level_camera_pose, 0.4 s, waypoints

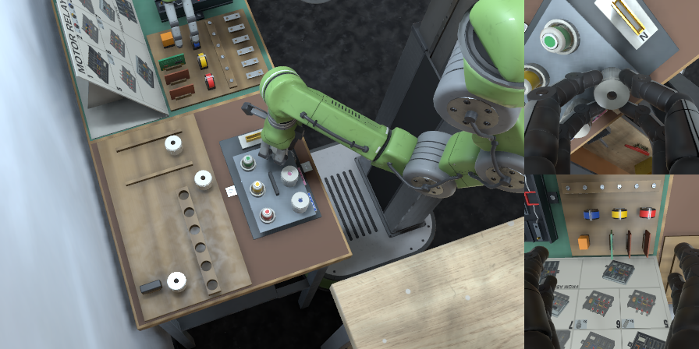R -177 1053 805, 0 100 0, 33 0 -94, 126, tips 18 -74 147, 18 74 147, -18 74 147, -18 -74 147. L 50 1195 545, 1 100 0, 47 0 88, 15, tips 21 14 145, 18 -17 146, -18 -14 145, -18 16 145. Base. Camera 1261, 1 93 37, 100 -1 0
R456763451500600500533500406126t500500500i500500500m500500500r500500500 L512799386501600500547500588015t500500500i500500500m500500500r500500500 B500500500

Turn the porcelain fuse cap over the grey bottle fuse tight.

L512799386500600500548500588022t499504500i500497500m500497500r500503500
